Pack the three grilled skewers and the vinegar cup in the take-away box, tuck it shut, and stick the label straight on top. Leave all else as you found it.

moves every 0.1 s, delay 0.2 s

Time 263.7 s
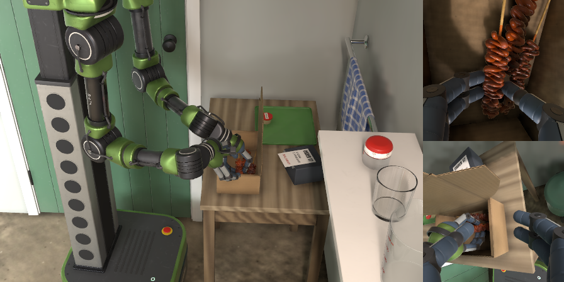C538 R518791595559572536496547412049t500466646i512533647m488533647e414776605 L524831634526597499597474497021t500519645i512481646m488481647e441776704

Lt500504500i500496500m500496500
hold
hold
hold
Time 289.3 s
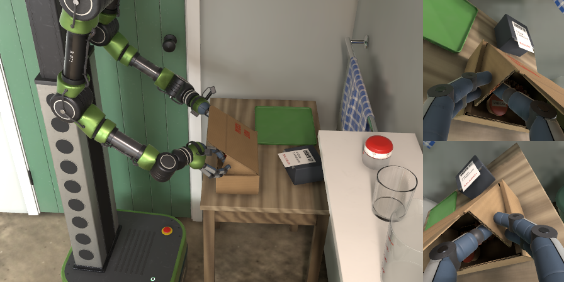C538 R511807615583552521489552415006t500492645i512510646m488522646e395740609 L513807671580553472502450413007t500506644i512489646m488477647e401736720

Rt500476500i500526499m500522500 Lt500514501i500490501m500493500
Rt500482500i500518500m500517500 Li500495501m500500499
Rm500508500 Lm500505500
Ri500503500m500499500 Lm500507500
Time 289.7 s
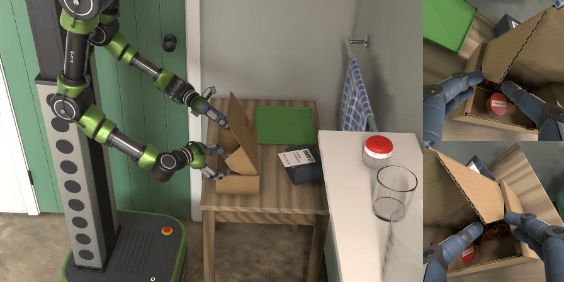C538 R511807615583552522489552415047t500471645i512530646m488541646e395740609 L514807671580553472502450413033t500522645i512477647m488467647e401736720

Rm500494500 Lt500501500m500508500
R498498500500499502500m500493500 L499499500500501501500m500506500
R495497499500498505500m500493500 L497497500501503504500
R493495498500497508500i500500501 L494496501503505507500
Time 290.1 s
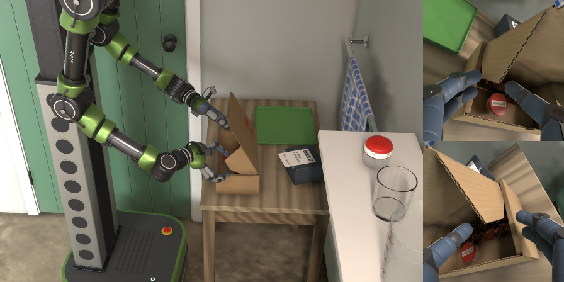C538 R511808615583552522489552415057t500464645i512536646m488541646e395740609 L514807671580553472502450413031t500524645i512476647m488475646e401736720

R491493497500496511500 L492494503504506510500
R490491497499496513500 L491494504505506511500
R488491497499496514500 L490494504505505511500
R489491497499495514500 L490494504505505511500
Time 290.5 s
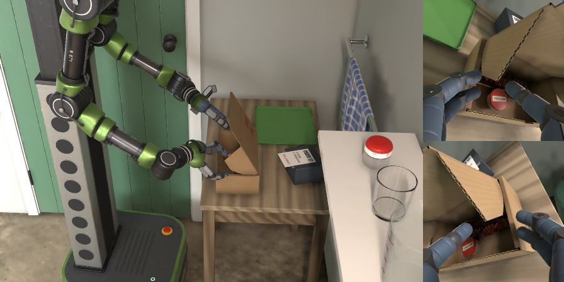C538 R509806615578558524488551415055t500464645i512536647m488536646e394739610 L512806671575558470501452412031t500524645i512476647m488477646e399735719

R491492496499494513500 L491494504505505511500
R495491492499491513500 L493493505506507511500
R500490488499487514500 L496493508506509512500
R504489484499483514500 L500493511506511512500
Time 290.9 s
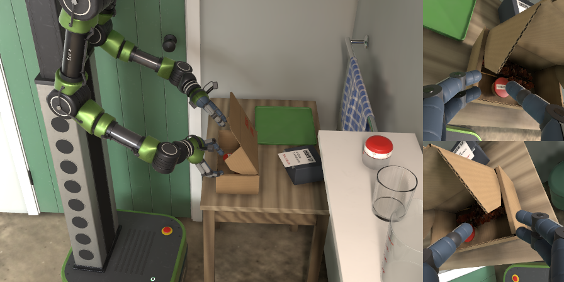C538 R505803614565571528485548413055t500464645i512536647m488536646e393739612 L508804672564570469501458409031t500524645i512476647m488477646e396734716

R505490482499481515500 L504493513506513513500
R506490481498480515500 L506492515507514514500
R506489481498480516500 L507492517507515515500
R510489481498481516500 L507490518507516515500
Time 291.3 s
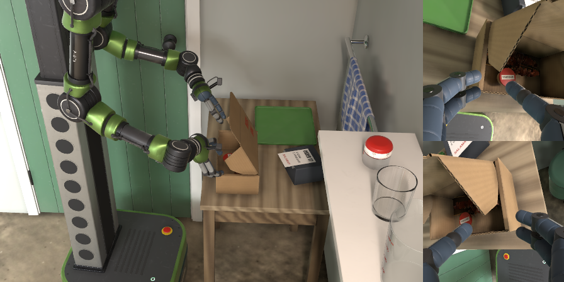C538 R506801610550579536493545411055t500464645i512536647m488536646e402741610 L508802675553578467496464407031t500524645i512476647m488477646e398735711

R517489481498481516500 L508488518507516515500
R531492482499486513500 L508480516507515514500
R548495485499492509500 L509470512506513512500
R561498488499498506500 L510458507504510508500
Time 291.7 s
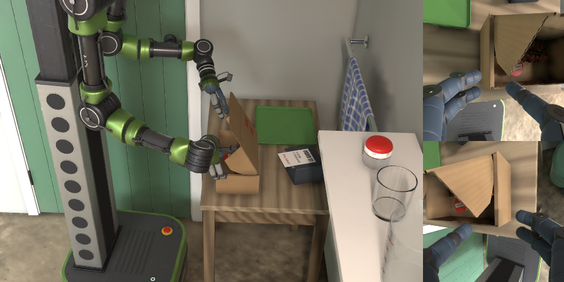C538 R509797603524587543506543410055t500464645i512536647m488536646e423744600 L510799681531589466484470406031t500524645i512476647m488477646e413740708

R567500491499502504500 L511447503502507505500
R567501501499503504500 L510441497501504503500
R562503515499503504500 L509439492501503502500
R550505534499501504500 L507443482501503501500
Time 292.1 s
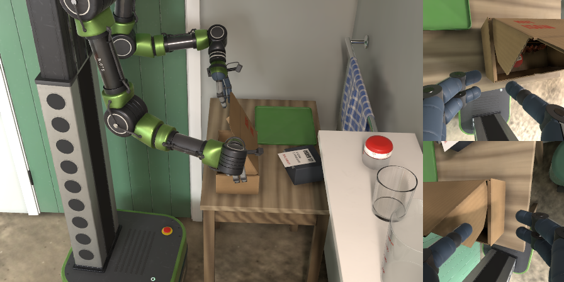C538 R528797599516589544505543410055t500464645i512536647m488536646e444740591 L514785683519593468476472407031t500524645i512476647m488477646e422742709

R535507551499499504500 L505448471500503501500
R521507563499497505500 L501458458500503501500
R513508569499497505500 L498468448500503502500
R509508570500496505500 L495478441501503503500
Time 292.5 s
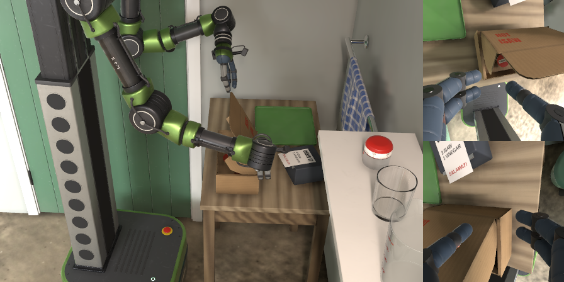C538 R544799607512590543502543410055t500464645i512536647m488536646e456736591 L516769678517593468474473407031t500524645i512476647m488477646e428743710

R507509569500497504500 L494484438501503504500
R506511563500497504500 L494491437502505506500
R503515554 L494497437503507507500
R500517543 L495501444504508508500
